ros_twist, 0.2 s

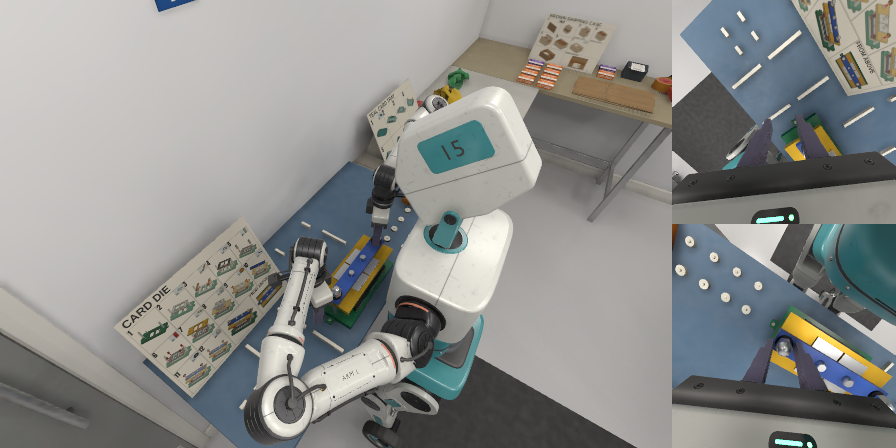R 279 -122 1018, 0 0 -100, -35 94 0, 39. L 298 226 1059, 0 1 -100, 86 -51 0, 44. Base. Camera 39 569 1896, 33 -57 -75, -86 -51 2

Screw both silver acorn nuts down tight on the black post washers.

right_twist: {linear: {x: -0.001, y: -0.001, z: 0.002}, angular: {x: -0.01, y: -0.01, z: 2.17}}
right_gripper: {position: 0.039}
left_twist: {linear: {x: -0.018, y: -0.236, z: 0.013}, angular: {x: -0.01, y: -0.02, z: -0.04}}
left_gripper: {position: 0.044}
cmd_vel: {linear: {x: 0.000, y: 0.000}, angular: {z: 0.00}}
